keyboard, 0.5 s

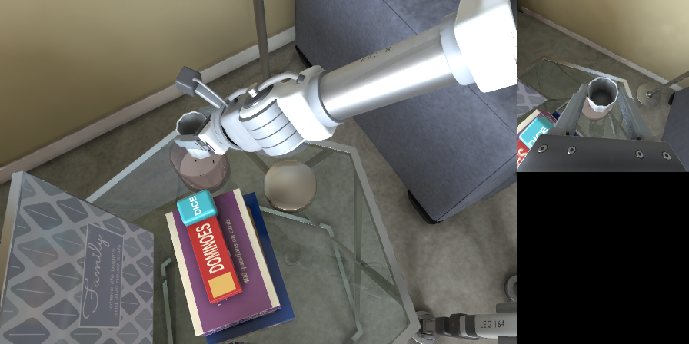R -152 527 319, -58 71 41, 57 0 82, 52. Camera 1292, -8 91 40, 100 9 0

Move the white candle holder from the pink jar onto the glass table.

> d72 f13 w38 q9 x10
